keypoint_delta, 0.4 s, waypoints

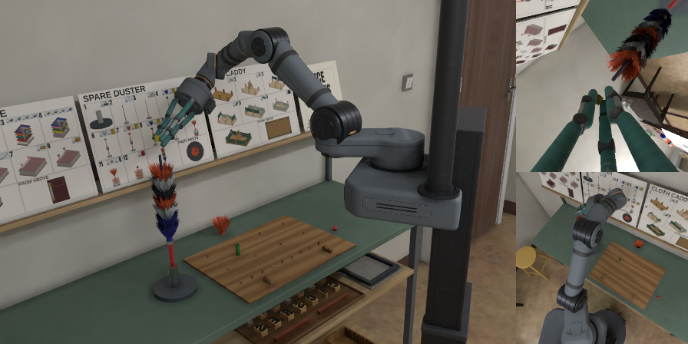R -292 395 1376, -52 57 -64, 37 82 44, 18. Base. Camera 888, -1 35 94, 100 4 0

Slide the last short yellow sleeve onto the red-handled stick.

R499511500502504503499496499 B500500500
